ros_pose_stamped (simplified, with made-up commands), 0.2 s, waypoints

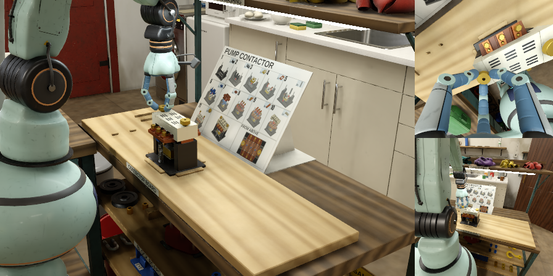R 321 87 172, 0 0 -100, -84 -54 0, 24, tips 0 -20 146, 17 10 146, -18 9 147. Base. Camera -238 -1069 589, 48 79 -37, 86 -52 0
pose: {position: {x: 0.3214, y: 0.0871, z: 0.1719}, orientation: {x: -0.877, y: 0.480, z: -0.003, w: 0.001}}
gripper: {position: 0.0236}
thumb: {thumb_x: 0.0000, thumb_y: -0.0196, thumb_z: 0.1465}
index: {index_x: 0.0170, index_y: 0.0099, index_z: 0.1461}
middle: {middle_x: -0.0178, middle_y: 0.0093, middle_z: 0.1468}
base: {forward: 0.0000, left: 0.0000, turn_left: 0.000}

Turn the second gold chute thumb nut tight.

pose: {position: {x: 0.3213, y: 0.0871, z: 0.1734}, orientation: {x: -0.877, y: 0.480, z: -0.002, w: 0.000}}
gripper: {position: 0.0329}
thumb: {thumb_x: 0.0000, thumb_y: -0.0251, thumb_z: 0.1459}
index: {index_x: 0.0220, index_y: 0.0129, index_z: 0.1455}
middle: {middle_x: -0.0223, middle_y: 0.0128, middle_z: 0.1463}
